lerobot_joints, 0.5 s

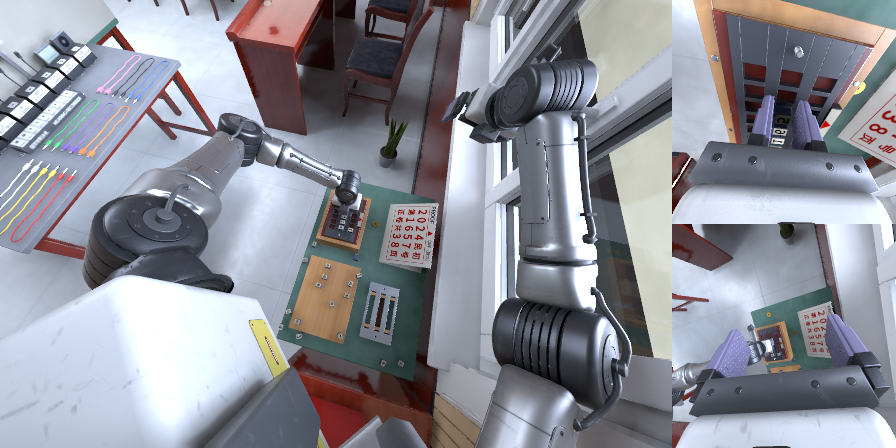R joints 79 -12 -59 57 56 -77 28, 633 206 517, 35 45 -82, 57 -80 -19, 94. L joints 41 55 -79 95 58 -64 -94, 424 339 97, 0 0 -100, 66 -75 0, 26. Torso joints 510. Base. Head 57 68. Camera 191 48 874, 20 31 -93, 84 -54 0
{"right_j1.pos": 79.3, "right_j2.pos": -12.3, "right_j3.pos": -58.5, "right_j4.pos": 56.8, "right_j5.pos": 56.4, "right_j6.pos": -76.7, "right_j7.pos": 27.8, "right_grip.pos": 100, "left_j1.pos": 40.9, "left_j2.pos": 54.6, "left_j3.pos": -78.9, "left_j4.pos": 94.7, "left_j5.pos": 58.1, "left_j6.pos": -63.7, "left_j7.pos": -93.6, "left_grip.pos": 28, "t1.pos": 509.7, "forward.pos": 0.0, "left.pos": 0.0, "turn_left.pos": 0.0, "pan.pos": 57.2, "tilt.pos": 68.1}

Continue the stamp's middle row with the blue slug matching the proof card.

{"right_j1.pos": 79.4, "right_j2.pos": -12.3, "right_j3.pos": -58.5, "right_j4.pos": 56.7, "right_j5.pos": 56.4, "right_j6.pos": -76.7, "right_j7.pos": 27.8, "right_grip.pos": 100, "left_j1.pos": 42.1, "left_j2.pos": 56.2, "left_j3.pos": -78.3, "left_j4.pos": 98.2, "left_j5.pos": 58.7, "left_j6.pos": -66.0, "left_j7.pos": -92.3, "left_grip.pos": 30, "t1.pos": 509.8, "forward.pos": -0.1, "left.pos": -0.1, "turn_left.pos": 0.0, "pan.pos": 57.2, "tilt.pos": 68.1}
